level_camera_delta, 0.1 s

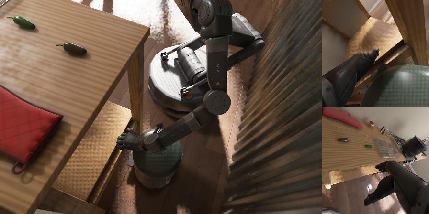R -119 305 731, 0 100 0, -92 0 -39, 96, tips 15 -12 123, 21 106 124, 4 106 125, -13 107 122, -28 104 102. L -68 1016 355, -12 99 0, 91 10 -41, 0, tips 64 -96 80, 23 -80 105, 5 -85 111, -13 -79 105, -32 -68 91. Camera 1367, 7 86 50, 100 -8 0

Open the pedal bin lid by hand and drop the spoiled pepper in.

R500500500 L504521500504500498500t501500500i500500500m500500500r500500500l500499500
